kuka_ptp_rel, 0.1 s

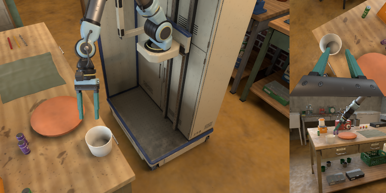R joints 87 26 25 112 -143 -19 -62, 470 -636 136, 51 -28 -81, -58 -81 -10, 48. Torso joints 614. Camera 1052 -742 775, -62 37 -70, 51 86 0

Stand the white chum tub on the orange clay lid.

PTP_REL {A1 -2.27, A2 0.97, A3 -2.50, A4 -1.09, A5 -0.14, A6 -0.34, A7 0.24}
